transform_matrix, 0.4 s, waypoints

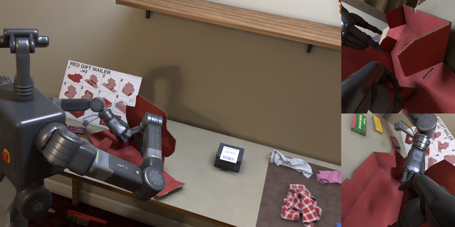R 481 -24 100, 13 0 -99, 7 100 1, 65, tips 16 -10 124, 17 96 127, 6 44 74, -10 40 66, -21 39 59. L 521 119 36, 43 -9 -90, -2 99 -11, 0, tips 16 -37 105, 19 -51 107, 6 -46 62, -10 -43 56, -22 -42 51. Base. Camera -495 -1154 1114, 63 61 -48, 74 -67 12
right matrix: -0.989 0.070 0.127 0.481 0.071 0.998 -0.001 -0.024 -0.127 0.008 -0.992 0.100; gripper: 0.065; thumb: 0.016 -0.010 0.124; index: 0.017 0.096 0.127; middle: 0.006 0.044 0.074; ring: -0.010 0.040 0.066; little: -0.021 0.039 0.059
left matrix: -0.902 -0.024 0.430 0.521 -0.068 0.994 -0.087 0.119 -0.426 -0.108 -0.898 0.036; gripper: 0.000; thumb: 0.016 -0.037 0.105; index: 0.019 -0.051 0.107; middle: 0.006 -0.046 0.062; ring: -0.010 -0.043 0.056; little: -0.022 -0.042 0.051
base: 0.000 0.000 0.000

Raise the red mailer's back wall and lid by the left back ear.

right matrix: -0.997 0.063 0.045 0.408 0.075 0.930 0.359 -0.083 -0.019 0.361 -0.932 0.146; gripper: 0.070; thumb: 0.015 -0.012 0.124; index: 0.015 0.105 0.124
left matrix: -0.903 -0.027 0.428 0.520 -0.068 0.994 -0.082 0.119 -0.424 -0.104 -0.900 0.032; thumb: 0.019 -0.047 0.101; index: 0.022 -0.041 0.099; ring: -0.011 -0.042 0.056
